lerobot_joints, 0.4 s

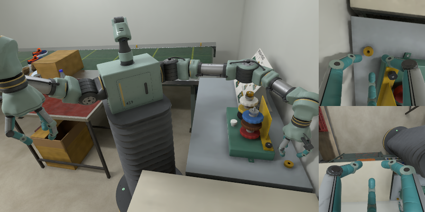R joints 154 55 -122 98 -106 137 57, 380 -357 404, 0 0 -100, -34 94 0, 52, tips 0 -34 146, 30 17 146, -29 17 146. L joints 95 51 -106 55 -111 99 -119, 574 495 84, -1 0 -100, -3 -100 0, 54, tips 0 35 146, 30 -18 147, -30 -17 147. Torso joints 358. Base. Camera 912 -183 736, -79 29 -54, 40 91 -10
{"right_j1.pos": 153.6, "right_j2.pos": 54.9, "right_j3.pos": -122.4, "right_j4.pos": 98.4, "right_j5.pos": -105.8, "right_j6.pos": 137.2, "right_j7.pos": 56.9, "right_grip.pos": 36, "right_thumb_x.pos": 0.0, "right_thumb_y.pos": -33.8, "right_thumb_z.pos": 146.4, "right_index_x.pos": 29.6, "right_index_y.pos": 16.8, "right_index_z.pos": 146.3, "right_middle_x.pos": -29.0, "right_middle_y.pos": 16.6, "right_middle_z.pos": 146.3, "left_j1.pos": 94.9, "left_j2.pos": 50.6, "left_j3.pos": -105.7, "left_j4.pos": 55.0, "left_j5.pos": -111.0, "left_j6.pos": 99.0, "left_j7.pos": -118.6, "left_grip.pos": 38, "left_thumb_x.pos": 0.0, "left_thumb_y.pos": 34.9, "left_thumb_z.pos": 146.5, "left_index_x.pos": 29.9, "left_index_y.pos": -17.7, "left_index_z.pos": 146.8, "left_middle_x.pos": -30.1, "left_middle_y.pos": -17.2, "left_middle_z.pos": 146.9, "t1.pos": 357.9, "forward.pos": 0.0, "left.pos": 0.0, "turn_left.pos": 0.0}

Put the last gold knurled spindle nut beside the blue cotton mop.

{"right_j1.pos": 153.6, "right_j2.pos": 55.0, "right_j3.pos": -122.4, "right_j4.pos": 98.5, "right_j5.pos": -105.8, "right_j6.pos": 137.3, "right_j7.pos": 56.9, "right_grip.pos": 36, "right_thumb_x.pos": 0.0, "right_thumb_y.pos": -33.2, "right_thumb_z.pos": 146.7, "right_index_x.pos": 29.3, "right_index_y.pos": 16.4, "right_index_z.pos": 146.3, "right_middle_x.pos": -29.3, "right_middle_y.pos": 16.6, "right_middle_z.pos": 146.3, "left_j1.pos": 90.1, "left_j2.pos": 47.2, "left_j3.pos": -104.2, "left_j4.pos": 46.5, "left_j5.pos": -109.0, "left_j6.pos": 95.3, "left_j7.pos": -119.5, "left_grip.pos": 38, "left_thumb_x.pos": 0.0, "left_thumb_y.pos": 35.0, "left_thumb_z.pos": 146.5, "left_index_x.pos": 30.0, "left_index_y.pos": -17.8, "left_index_z.pos": 146.8, "left_middle_x.pos": -30.4, "left_middle_y.pos": -16.9, "left_middle_z.pos": 146.8, "t1.pos": 358.0, "forward.pos": 0.0, "left.pos": 0.0, "turn_left.pos": 0.0}
